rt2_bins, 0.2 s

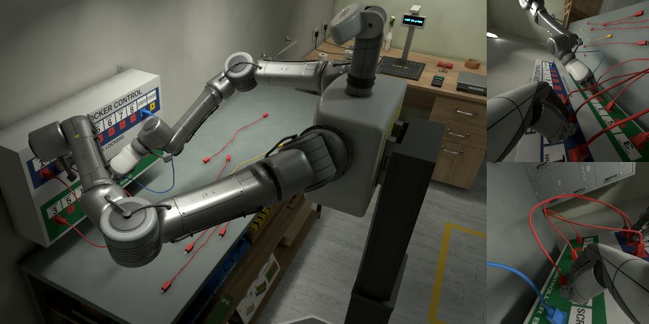R 749 167 177, 61 1 -79, 1 100 2, 1, tips 17 39 134, 18 63 135, 7 48 68, -11 46 61. L 748 327 344, 63 -3 -77, 1 100 -3, 1, tips 17 -39 134, 18 -64 135, 7 -49 68, -11 -46 61. Base. Camera -124 987 1028, 36 -75 -56, -89 -46 3

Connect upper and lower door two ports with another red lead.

0 133 127 127 128 128 128 255 128 128 128 128 128 128 128 129 128 128 128 127 132 129 127 128 128 128 255 128 128 128 128 129 128 128 128 128 128 128 127 128 128 128
